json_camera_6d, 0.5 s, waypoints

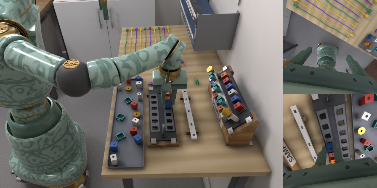R 96 25 815, 4 75 66, -100 3 3, 22. L -167 -368 1018, 4 74 67, 27 63 -72, 110. Camera 625, -4 -74 -67
{"right": {"position": [0.096, 0.025, 0.815], "rotation": [-0.005, 0.664, -0.748, -0.999, 0.026, 0.030], "gripper": 0.022}, "left": {"position": [-0.167, -0.368, 1.018], "rotation": [0.961, -0.211, 0.177, 0.272, 0.633, -0.724], "gripper": 0.110}}

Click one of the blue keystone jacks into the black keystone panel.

{"right": {"position": [0.096, 0.034, 0.823], "rotation": [-0.005, 0.664, -0.748, -0.999, 0.026, 0.030], "gripper": 0.000}, "left": {"position": [-0.167, -0.368, 1.018], "rotation": [0.961, -0.211, 0.177, 0.273, 0.633, -0.724], "gripper": 0.110}}
